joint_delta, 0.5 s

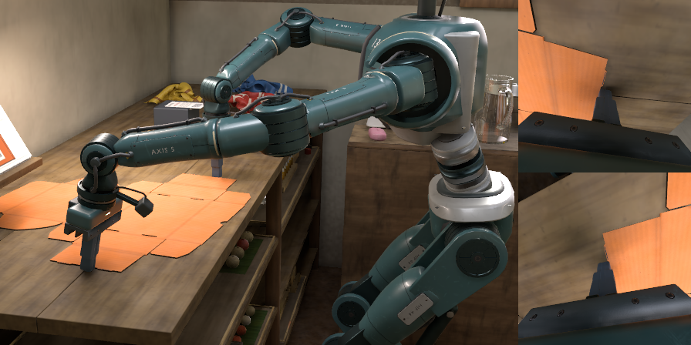R joints 99 15 -122 80 106 -63 66, 510 -74 12, 0 0 -100, 13 99 0, 0. L joints 78 53 -87 47 92 -68 -14, 582 511 14, 21 -2 -98, 12 99 0, 0. Torso joints 318. Base. Camera 32 1606 552, 21 -93 -30, -98 -22 1

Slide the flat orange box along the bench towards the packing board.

R496491504492500500503500 L500500500506500500506501 B500500500
